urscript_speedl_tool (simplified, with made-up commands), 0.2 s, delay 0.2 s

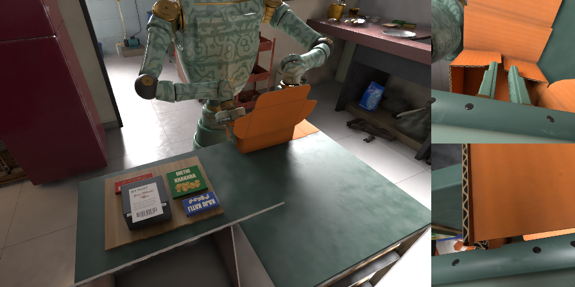R 72 560 743, 23 74 -63, 93 3 37, 10. L 277 523 848, 2 100 -2, 36 -3 -93, 19. Base. Camera 1412, -1 61 79, 100 2 0

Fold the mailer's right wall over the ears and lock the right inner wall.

right: speedl(in_tool([0.018, 0.003, -0.043, -0.03, 0.63, 0.03]), a=5)
right: rq_move(154)
left: speedl(in_tool([0.001, 0.002, -0.002, 0.00, 0.00, 0.00]), a=5)
left: rq_move(209)
set_base([0.000, 0.000, 0.00])
